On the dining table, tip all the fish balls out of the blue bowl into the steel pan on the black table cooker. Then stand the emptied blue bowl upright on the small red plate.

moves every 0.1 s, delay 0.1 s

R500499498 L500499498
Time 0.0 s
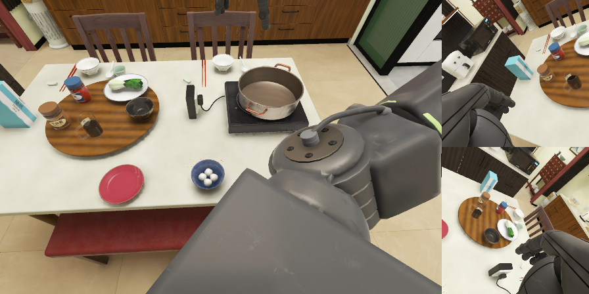C553 R514542354500600500420500560081t513490603i518589604m503590605r489590602l476588586e596521309 L403562314500600500580500440081t513510603i518411604m503410605r489410602l476412586e411512224

R498501500t500506501i500494501m500494500r500494500l500496502
R494504503500499501500t500511501i500489501m500488500r500488500l500491504
R487510510501498502500t500511501i500487501m500488500r500488500
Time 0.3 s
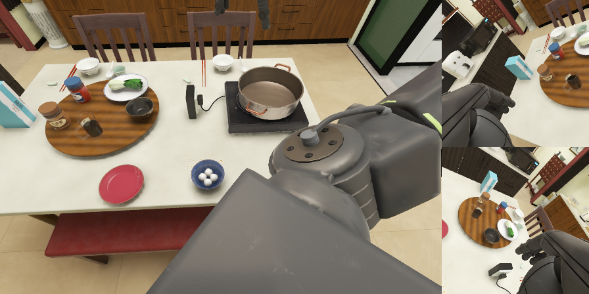C553 R513542354500600500420500560081t513493604i518585605m503587605r490587602l476586587e596521310 L403562314500600500580500440081t513510603i518411604m503410605r489410602l476412586e411511224

R479517517502497503500t500512500i500489500m500488500r500489500
R470527524502496504500t500511500i500489500m500488500r500488500l501493502
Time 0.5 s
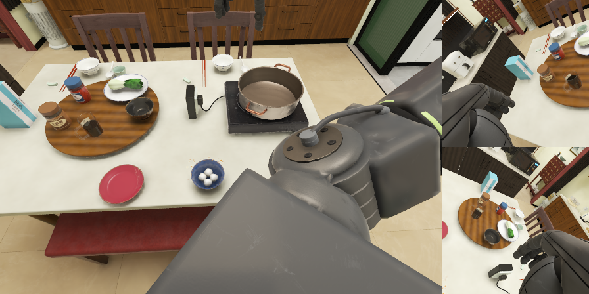C553 R511544356499600500419499559065t513500605i518577606m503578605r490578602l476580589e595521313 L403562314500600500580500440081t513510603i518411604m503410605r489410602l476412586e411512224

R464537528503495506500t500502500i500500499m500499500r500494500l501493502
R462547528503493507500t501516499i500492500m500496500r500494500l500491502
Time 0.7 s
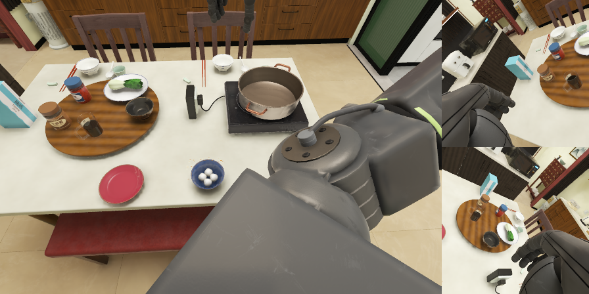C554 R501545355498600501419497558055t513505605i518572606m503573605r490573602l476578590e587521310 L396561310500600500580500440081t513510603i518411604m503410605r489410602l476412586e404510220

R464554524504492508500t500502500i500498500m500497500r500498500
R470561517505491509500t500504500i500495500m500495500r500497500
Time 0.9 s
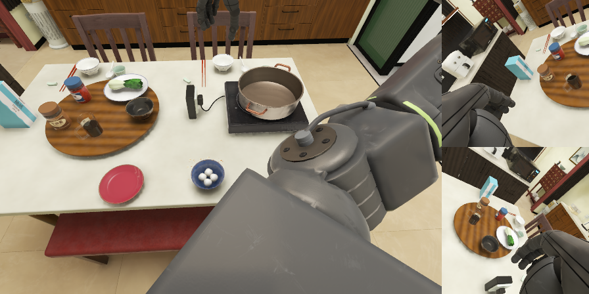C553 R501554364494600502417494555051t513508605i518571605m503572605r490570602l477572591e591525321 L403562314500600500580500440081t513510603i518411604m503410605r489410602l476412586e411511224

R478566508505490510500t500507499i500495499 L501499498
R487570498505490511500t501524495i500487498m500494499
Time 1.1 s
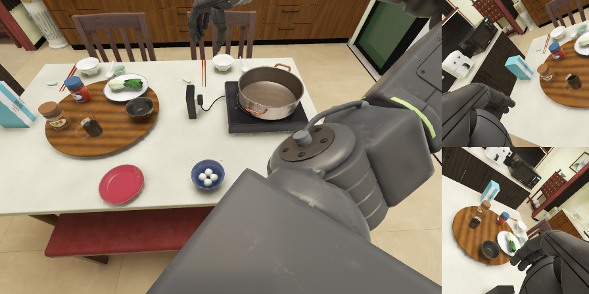C553 R496563368490599503415489551043t513512605i518567605m503569605r490568602l476569592e589528325 L403562313500600500580500440081t513510603i518411604m503410605r489410602l476412586e412511223

R497571489505489511500t500499500i500501500m500499500
R505571480505490510500i500504501
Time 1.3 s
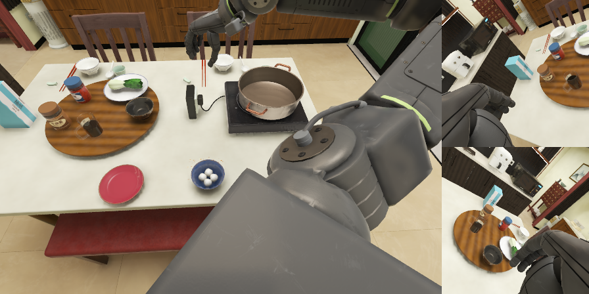C553 R493574369484599505413483545032t513520604i518562605m503567605r490567602l476569592e589530327 L403562313500600500580500440081t513510603i518411604m503410605r489410602l476412586e412511223

R512568474505490510500
R518566469504490509500
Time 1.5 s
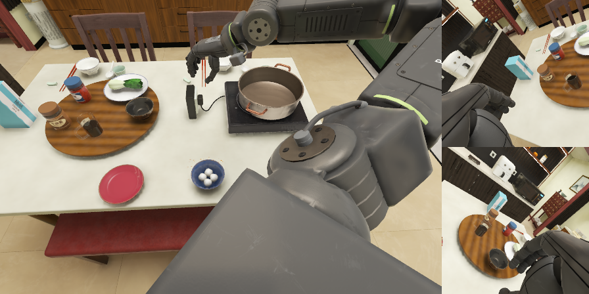C553 R493586367477597507411477540034t513519604i518564605m503566605r490567602l476569592e590531326 L403562313500600500580500440081t513510603i518411604m503410605r489410602l476412586e411511223

R521563466504490509500e496494502
R524561465504491509500e492496508
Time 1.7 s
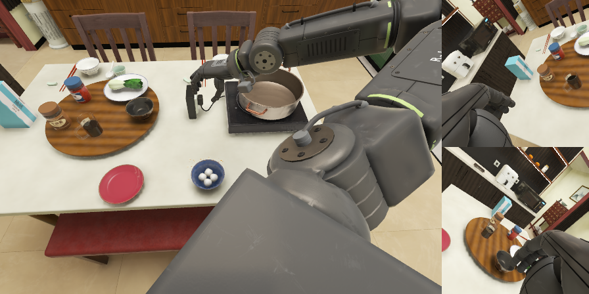C553 R495597363472596508411471534041t513513604i518566606m503567605r490567602l476569592e590531325 L403562313500600500580500440081t513510603i518411604m503410605r489410602l476412586e411511223

R525560463504491509500t500499500
R526559461504491509500
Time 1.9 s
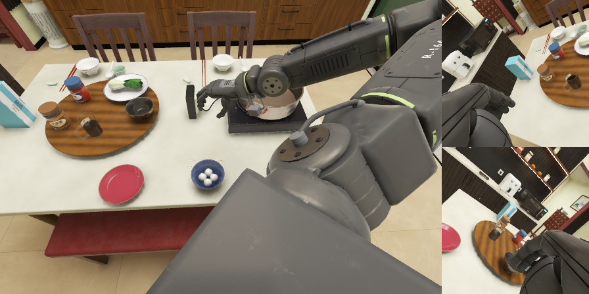C553 R499609356465593508411464527041t513513605i518566606m503567605r490567602l476569592e589530327 L403562313500600500580500440081t513510603i518411604m503410605r489410602l476412586e411511224

R527559461504491509500
R526559461504490510500
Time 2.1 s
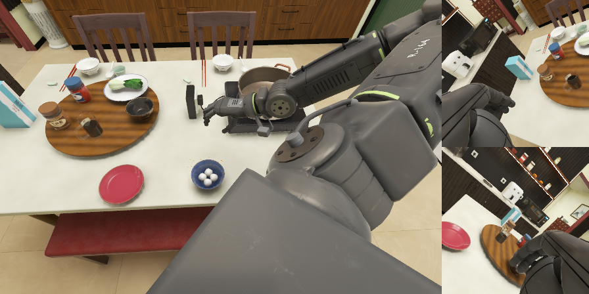C553 R503619350460591509411459522042t513512605i518566606m503567605r490567602l476569592e587533330 L403562314500600500580500440081t513510603i518411604m503410605r489410602l476412586e411512224

R525560463504489510500
R521558467504489510500
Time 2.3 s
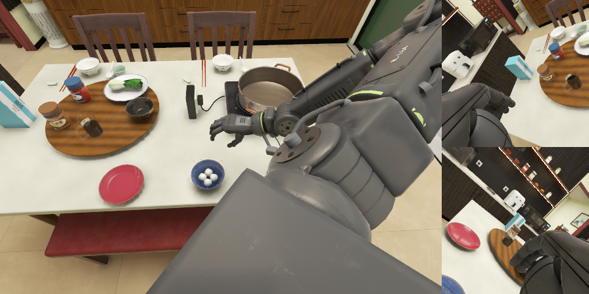C553 R506626346456589509412455518042t513512605i518566606m503567605r490567602l476569592e586536331 L403562314500600500580500440081t513510603i518411604m503410605r489410602l476412586e411512224

R516555472504489510500
R509546480504490509500
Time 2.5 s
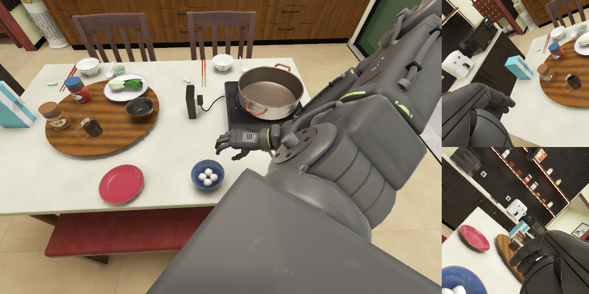C554 R504636335449586508415448510042t513512605i518566606m503567605r490567602l476569592e576546332 L396561310500600500580500440081t513510603i518411604m503410605r489410602l476412586e404510219

R504534487503492507500
R500521493502495504500
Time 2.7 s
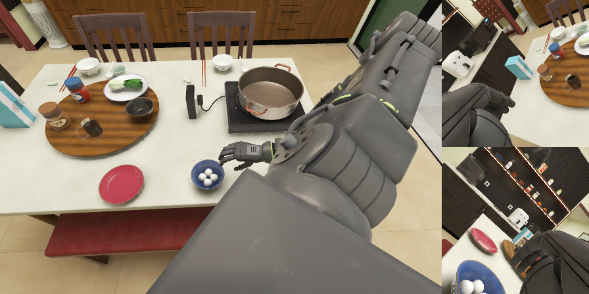C553 R512645336444582506418444504042t513512605i518566606m503567605r490567602l476569592e580555340 L403562314500600500580500440081t513510603i518411604m503410605r489410602l476412586e411511223

hold
R499503498501499500500
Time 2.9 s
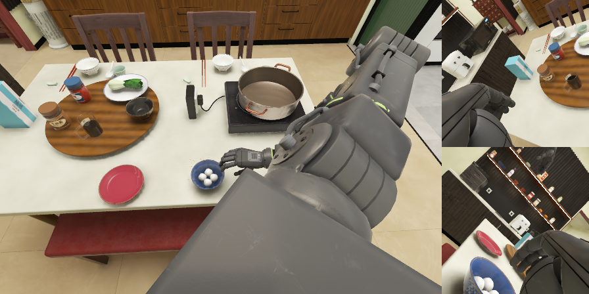C553 R512648335442581506419442501042t513512605i518566606m503567605r490567602l476569592e579557340 L403562313500600500580500440081t513510603i518411604m503410605r489410602l476412586e411511223

hold
R500499499
